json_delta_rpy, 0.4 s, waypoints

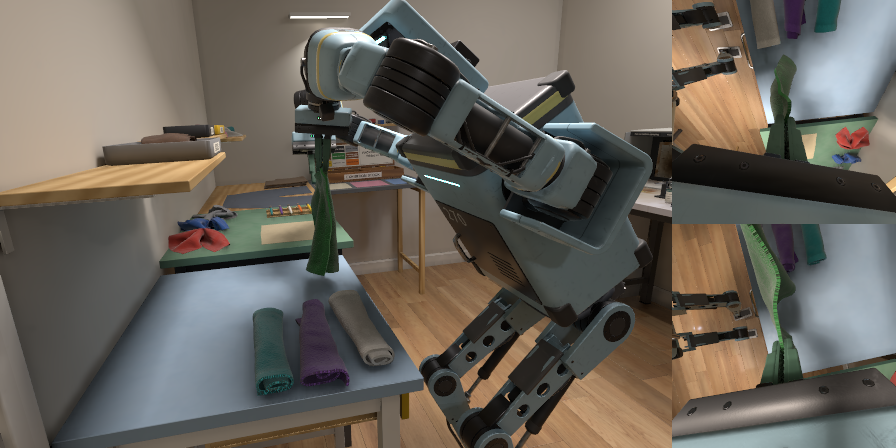R 429 -196 1024, 4 36 -93, 100 -3 2, 4. L 435 -44 1074, 4 -25 -97, 94 -31 12, 3. Base. Camera 571 801 1162, -18 -95 -25, -98 20 -5

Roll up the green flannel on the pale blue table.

{"right": {"position": {"x": -3.8, "y": -10.0, "z": 22.3}, "rotation": {"roll": -12.8, "pitch": 1.1, "yaw": 1.2}, "grip": 0.05}, "left": {"position": {"x": -6.9, "y": 1.0, "z": -9.5}, "rotation": {"roll": 0.6, "pitch": 4.6, "yaw": 13.1}, "grip": 0.00}, "base": {"forward": 0.0, "left": -0.1, "turn_left": 0.0}}
